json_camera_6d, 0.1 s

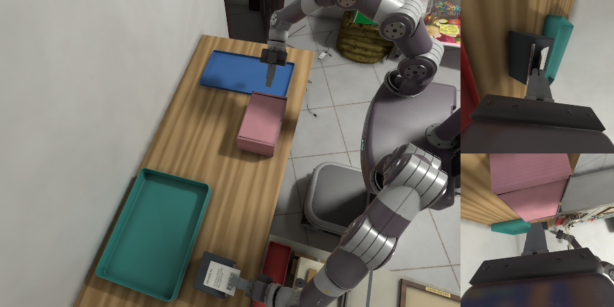R 150 -271 1069, -16 94 30, 95 23 -22, 0. L 19 403 864, -77 0 64, -57 -47 -67, 0. Base. Camera 1056, -11 -42 -90
{"right": {"position": [0.150, -0.271, 1.069], "rotation": [0.279, -0.252, 0.927, 0.947, 0.231, -0.222], "gripper": 0.000}, "left": {"position": [0.019, 0.403, 0.864], "rotation": [-0.306, 0.880, -0.363, -0.567, -0.474, -0.674], "gripper": 0.000}, "base": [0.000, 0.000, 0.000]}

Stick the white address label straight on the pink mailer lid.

{"right": {"position": [0.151, -0.272, 1.069], "rotation": [0.278, -0.251, 0.927, 0.947, 0.232, -0.222], "gripper": 0.000}, "left": {"position": [0.020, 0.388, 0.830], "rotation": [-0.308, 0.880, -0.363, -0.570, -0.476, -0.670], "gripper": 0.000}, "base": [0.000, 0.000, 0.000]}
